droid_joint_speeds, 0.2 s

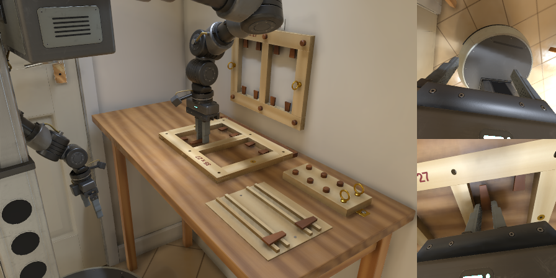R joints 78 11 -117 99 -63 -16 -1, 425 -101 828, 0 -1 -100, 4 100 -1, 21. L joints -30 -4 -3 78 -4 -41 3, 139 172 540, 11 -15 -98, 0 -99 15, 110. Torso joints 831. Base. Camera -198 -891 1270, 58 71 -41, 77 -63 0

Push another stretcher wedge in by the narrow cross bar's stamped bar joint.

[-0.05, 0.00, -0.02, -0.03, 0.03, -0.04, -0.02, 0.82, 0.00, 0.00, 0.00, 0.00, 0.00, 0.00, 0.00, 0.00, 0.000, 0.000, 0.000, 0.00]
